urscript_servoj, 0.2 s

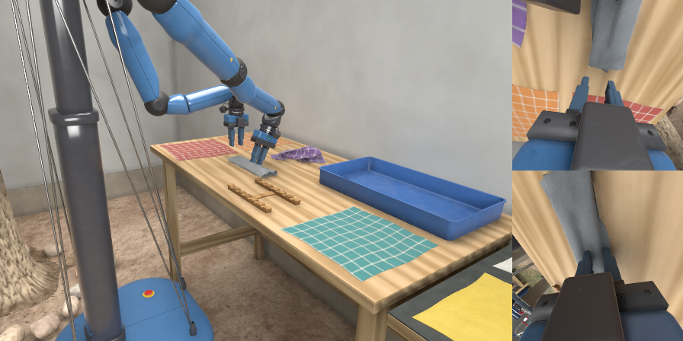R joints -23 49 18 9 -88 -69, 522 7 21, -39 0 -92, 92 0 -39, 23. L joints -10 13 91 0 -104 -80, 507 143 71, -1 0 -100, -100 0 1, 32. Torso joints 735. Base. Camera -263 -1201 478, 52 79 -32, 84 -54 1
servoj([-0.3984, 0.8467, 0.3155, 0.1511, -1.5313, -1.2113]) # right
rq_move(193) # right
servoj([-0.1686, 0.2266, 1.5852, -0.0006, -1.8184, -1.4033]) # left
rq_move(168) # left
set_torso([0.735])
set_base([0.000, 0.000, 0.0000])

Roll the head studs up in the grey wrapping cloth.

servoj([-0.3987, 0.8141, 0.3730, 0.1554, -1.5587, -1.2080]) # right
rq_move(171) # right
servoj([-0.1681, 0.2283, 1.5835, -0.0004, -1.8188, -1.4037]) # left
set_base([0.000, 0.000, -0.0001])
